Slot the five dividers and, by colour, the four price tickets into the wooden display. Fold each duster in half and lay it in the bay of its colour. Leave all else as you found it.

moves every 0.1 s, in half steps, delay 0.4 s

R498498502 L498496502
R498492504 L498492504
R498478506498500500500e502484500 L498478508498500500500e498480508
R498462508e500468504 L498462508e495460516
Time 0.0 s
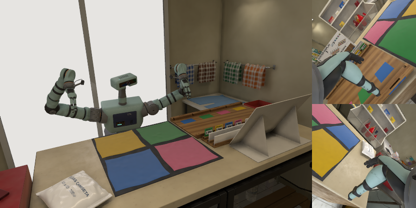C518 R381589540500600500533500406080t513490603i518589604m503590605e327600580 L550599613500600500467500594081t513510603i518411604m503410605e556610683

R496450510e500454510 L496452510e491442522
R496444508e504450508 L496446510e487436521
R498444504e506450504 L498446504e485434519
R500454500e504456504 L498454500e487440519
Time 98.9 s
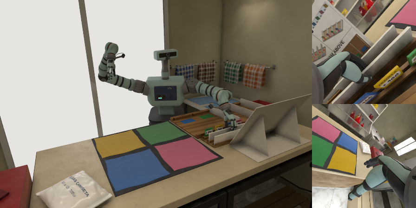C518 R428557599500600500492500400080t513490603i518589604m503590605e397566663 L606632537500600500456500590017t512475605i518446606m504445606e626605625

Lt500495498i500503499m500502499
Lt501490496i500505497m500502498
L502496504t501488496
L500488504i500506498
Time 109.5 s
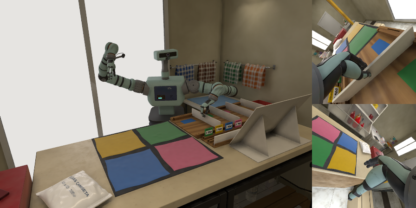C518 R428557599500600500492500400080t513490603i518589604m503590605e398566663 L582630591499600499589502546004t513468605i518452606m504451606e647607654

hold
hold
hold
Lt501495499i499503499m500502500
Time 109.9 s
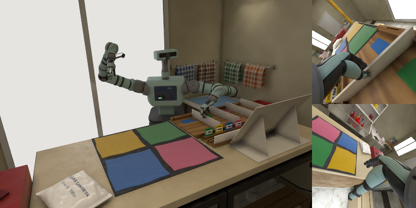C518 R428557599500600500492500400080t513490603i518589604m503590605e398566663 L582632591499600499589502546004t513468605i518452606m504451606e647608655

Lt499500500i500501500m500501500
Lt500501500i500499500m500499500
Lt500501500i500498500m500498500
Lt500502500i500497500m500497500
Lt500503500i500497500m500497500
Lt500508499i500493499m500492499
Lt500508499i500493499
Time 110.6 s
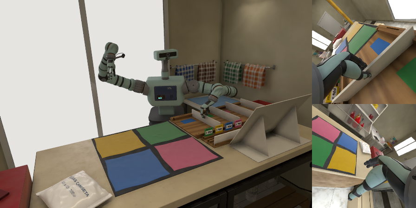C518 R428557599500600500492500400080t513490603i518589604m503590605e398566663 L582632591499600499589502546006t513470606i518451606m504451606e647608655

Li500495500m500496500
hold
Lt500501500
hold
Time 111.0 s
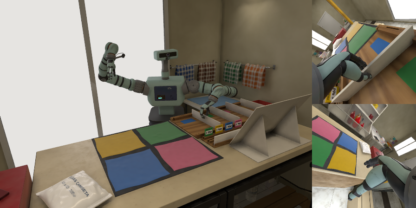C518 R428557599500600500492500400080t513490603i518589604m503590605e398566663 L582632591499600499589502546016t513475605i518446605m504445605e647608655

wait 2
L500484504
L500470502
L500466502
L500466502
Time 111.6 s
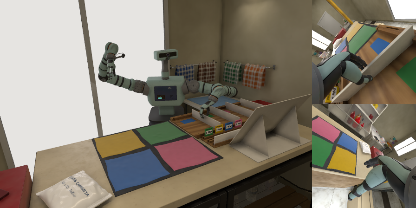C518 R428557599500600500492500400080t513490603i518589604m503590605e398566663 L582632591499600499589502546024t512479605i518443606m504443606e647608655

L500468504
L500472502
L500480502
L502486500
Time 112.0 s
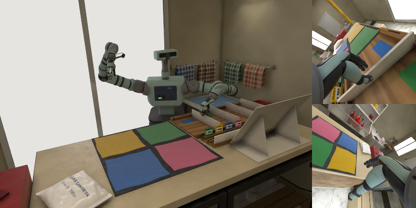C518 R428557599500600500492500400080t513490603i518589604m503590605e398566663 L582627591499600499589502546024t512479605i518443606m504443606e647605654

L502488498500496500500
L504488494500494500500
L506488490500492500500
L507488486500488500500
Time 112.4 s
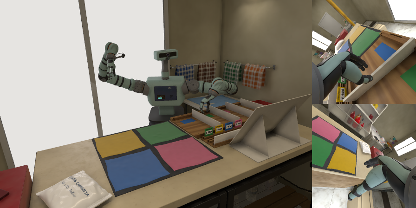C518 R428557599500600500492500400080t513490603i518589604m503590605e398566663 L582622591499600499589502546024t512479605i518443606m504443606e647602653

L509488482500484500500
L511488476500480498500
L513490471500476498500
L516490467500474500500
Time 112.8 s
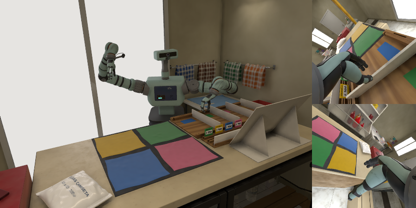C518 R428557599500600500492500400080t513490603i518589604m503590605e398566663 L583620588499600499586501551024t512479605i518443606m504443606e647601653

L518490463498470500500
L520490459498466498500
L520490455500464498500
L522492453500464500500
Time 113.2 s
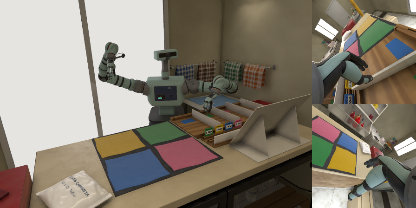C518 R428557599500600500492500400080t513490603i518589604m503590605e398566663 L586618582500600500577500564024t512479605i518443606m504443606e646599651

L522494453498464500500
L522494453498462498500
L522494455498464498500
L520496457498468500500
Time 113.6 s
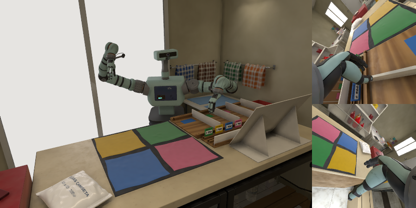C518 R428557599500600500492500400080t513490603i518589604m503590605e398566663 L590617572500600500558500582024t512479605i518443606m504443606e644598647

L520498459500470500500
L518498461500470498500
L518498463498472498500
L516500463498474498500
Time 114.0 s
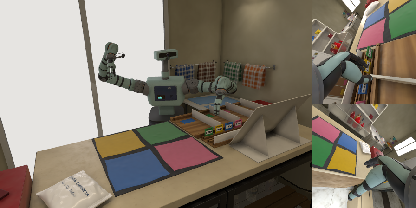C518 R428557599500600500492500400080t513490603i518589604m503590605e398566663 L595616561500600500534500594024t512479605i518443606m504443606e641597642

L516504465498474498500
L518504467498474500500
L516504467498476500500
L515506469498478498500
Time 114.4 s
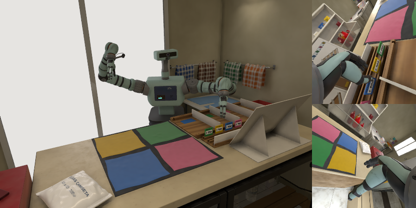C518 R428557599500600500492500400080t513490603i518589604m503590605e398566663 L600616552500600501512499599024t512479605i518443606m504443606e637597636

L513506471500478498500
L513506473500480500500
L513506475498482500500
L511506476498482498500
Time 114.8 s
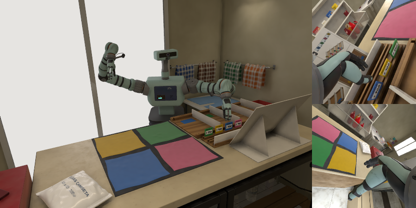C518 R428557599500600500492500400080t513490603i518589604m503590605e398566663 L603618544500600501493499600024t512479605i518443606m504443606e633597631

L511504478498482498500
L511504478498484500500
L509506480500486500500
L509504482500488498500
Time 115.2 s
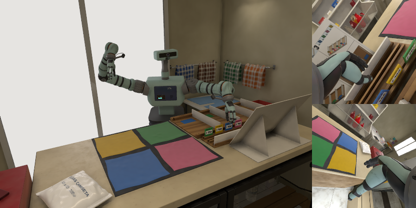C518 R428557599500600500492500400080t513490603i518589604m503590605e397566663 L607620537500600501478499598024t512479605i518443606m504443606e628598627

L509504484498488498500
L509504486498488500500
L507504486498488500500
L507502486498490500500
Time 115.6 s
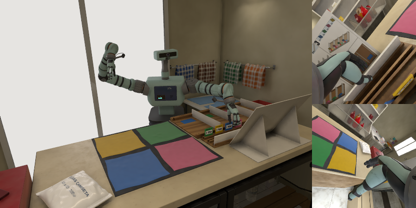C518 R428557599500600500492500400080t513490603i518589604m503590605e397566663 L609622532500600501467499594024t512479605i518443606m504443606e624598623

L504500492500494500500
hold
hold
hold
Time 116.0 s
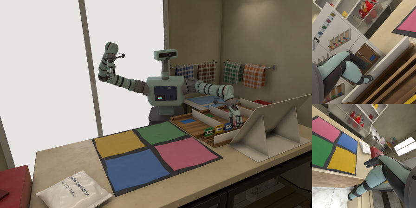C518 R428557599500600500492500400080t513490603i518589604m503590605e397566663 L611623528500600500458500591024t512479605i518443606m504443606e620598620

L500504504
L500510502
L502516502
L502522502498500500500
L502522502
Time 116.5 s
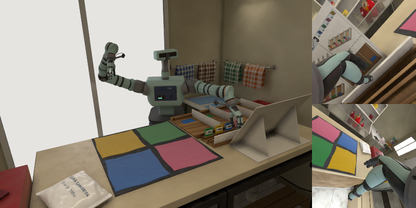C518 R428557599500600500492500400080t513490603i518589604m503590605e397566663 L611623527500600501457500590024t512479605i518443606m504443606e618598619

L502520504
L500518504
L500512502
L500504502
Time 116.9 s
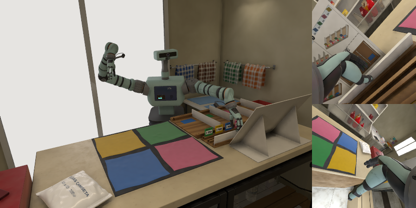C518 R428557599500600500492500400080t513490603i518589604m503590605e397566663 L611628527500600500457500590024t512479605i518443606m504443606e619600619

hold
L500498504
hold
Lt500496500i500504500m500504500
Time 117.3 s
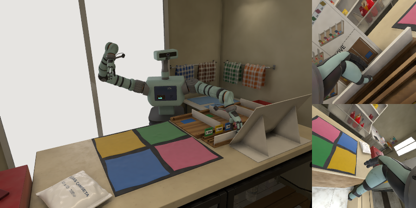C518 R428557599500600500492500400080t513490603i518589604m503590605e397566663 L611632527500600500457500590024t512479605i518443606m504443606e619602620

Lt500494500i500507500m500506500
Lt500494500m500506500
Lt500494500i500507500m500506500
Lt500494500i500507500m500506500
Lt500494499i500507499m500506499
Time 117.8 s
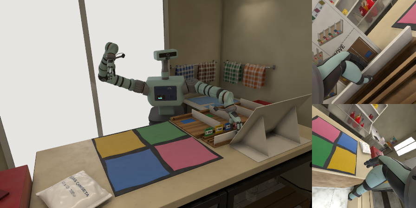C518 R428557599500600500492500400080t513490603i518589604m503590605e397566663 L611632527500600500457500590022t512478605i518443606m504443606e620602620

Lt500494499i499506499m500506499
Lt500496499i499504499m500501499
Lt501492497i499506498m500502499
Lt501490497
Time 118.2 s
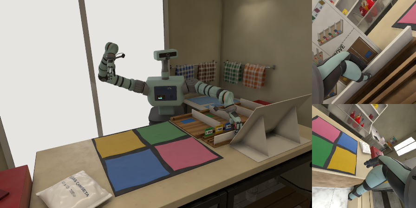C518 R428557599500600500492500400080t513490603i518589604m503590605e397566663 L611632527500600500457500590007t513471605i518452606m504451606e620602620

Lt501491497
hold
hold
hold
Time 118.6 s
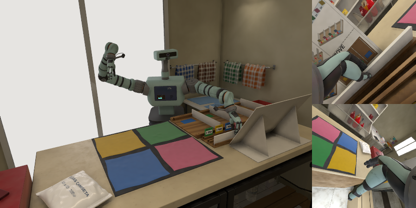C518 R428557599500600500492500400080t513490603i518589604m503590605e397566663 L611632527500600500457500590005t512471605i518454606m504453606e620602620

L500494504
L500488504500498500500
L500480502
L500472502
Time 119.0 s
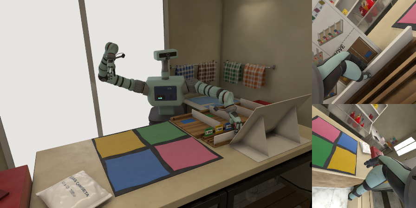C518 R428557599500600500492500400080t513490603i518589604m503590605e397566663 L611633527500600500457500590004t513470605i518454606m504453606e620602620

L500466504
L500460506
L498458506
L498456506
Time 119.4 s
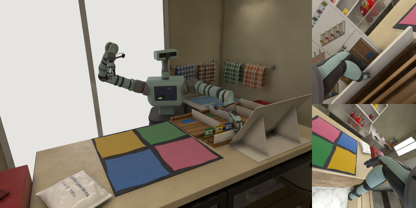C518 R428557599500600500492500400080t513490603i518589604m503590605e397566663 L611630527500600500456500590004t512470605i518454606m504453606e619602620

L498456508
L495460512500502500500
L495468512
L496472510500502500500
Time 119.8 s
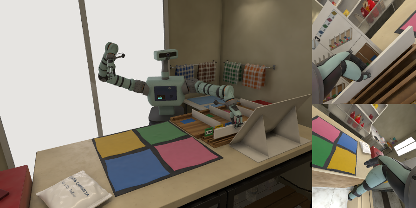C518 R428557599500600500492500400080t513490603i518589604m503590605e397566663 L611622528500600500456500590004t512470605i518454606m504453606e618598619

L498478510
L498486508
hold
hold
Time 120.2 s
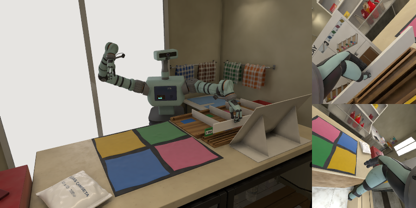C518 R428557599500600500492500400080t513490603i518589604m503590605e397566663 L610615529500600500457500590004t512470605i518454606m504453606e618595619

hold
L492496510500504500500
L483496517500510500500
L481496523500512502500
L479494523500510502500
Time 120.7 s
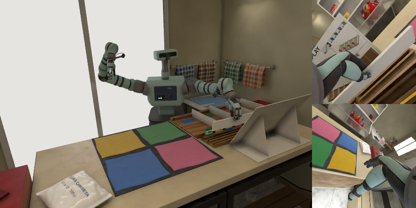C518 R428557599500600500492500400080t513490603i518589604m503590605e397566663 L610613530500600500457500590004t512470605i518454606m504453606e619594619

L477496523500510500500
L477496523500512500500
L475496523502514500500
L473496525502516500500
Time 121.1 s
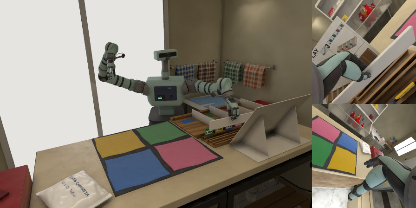C518 R428557599500600500492500400080t513490603i518589604m503590605e397566663 L607613533500600500463500593004t512470605i518454606m504453606e621595621

L471496527500516502500
L471494529500516502500
L467494530502518500500
L467496530502520500500
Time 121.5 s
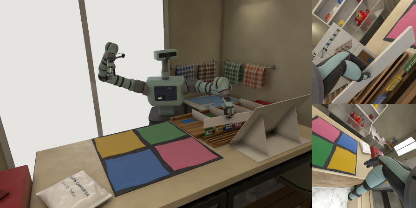C518 R428557599500600500492500400080t513490603i518589604m503590605e397566663 L601613537500600500471500596004t512470605i518454606m504453606e624595623

L464496532500520500500
L462496532500522500500
L460496532502524502500
L458496532502524502500
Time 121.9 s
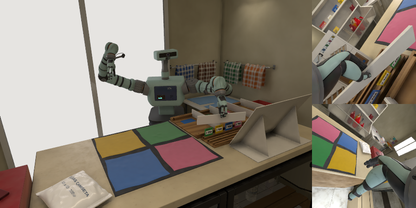C518 R428557599500600500492500400080t513490603i518589604m503590605e397566663 L594612543500600500484500599004t512470605i518454606m504453606e627596625

L456496534500526500500
L456496534500528500500
L458496532500528502500
L456496532502528502500
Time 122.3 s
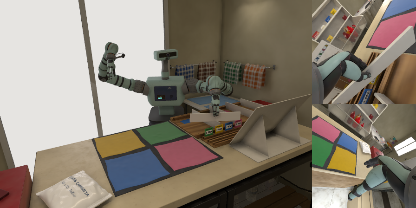C518 R428557599500600500492500400080t513490603i518589604m503590605e397566663 L586612549500600500501500600004t512470605i518454606m504453606e628597627

L457496530502528500500
L457496528500530500500
L453498528500532502500t500493498m500503498
L453498530500532502500
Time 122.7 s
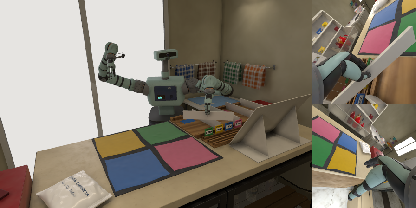C518 R428557599500600500492500400080t513490603i518589604m503590605e397566663 L576612556500600500521500598004t512470605i518454606m504453606e629598628

L451498530500534500500
L451500528500534500500
L455502526502532500500
L457502522502530500500
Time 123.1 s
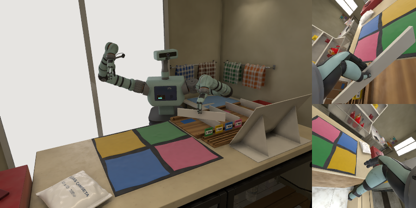C518 R428557599500600500492500400080t513490603i518589604m503590605e398566663 L566612562500600500543500590004t512470605i518454606m504453606e627599626

L463502520500528500500
L467504518500526502500
L473504515500524502500
L479504513500522500500
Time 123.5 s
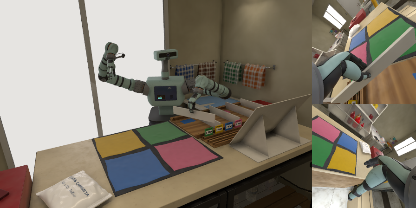C518 R428557599500600500492500400080t513490603i518589604m503590605e398566663 L555613568500600500565499576004t512470605i518454606m504453605e624601623

L483504511500518500500
L490504508500514500500
L494504506500512500500
L496506504500510502500
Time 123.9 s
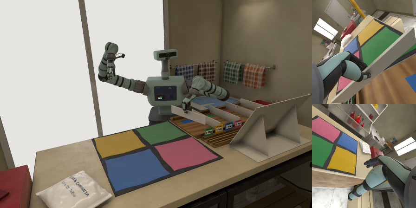C518 R428557599500600500492500400080t513490603i518589604m503590605e397566663 L547614571500600500579500562004t512470605i518454606m504453605e620604621

L500510504500508502500e494522500
L502514504498506502500
L502520502498506502500
L502524502498506502500
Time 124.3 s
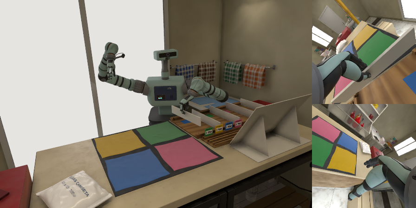C518 R428557599500600500492500400080t513490603i518589604m503590605e397566663 L544616572501600501586499552004t512470605i518454606m504453605e618606619

L502526502498504502500
L502524502498502502500
L502514502500502502500
hold
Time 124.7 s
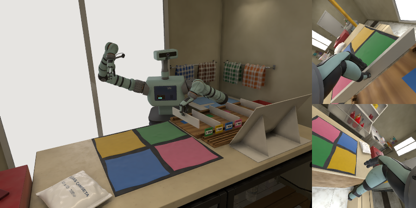C518 R428557599500600500492500400080t513490603i518589604m503590605e397566663 L544620572499600500588501547004t512470605i518454606m504453605e618610620

hold
hold
Le502492498
Le510476500
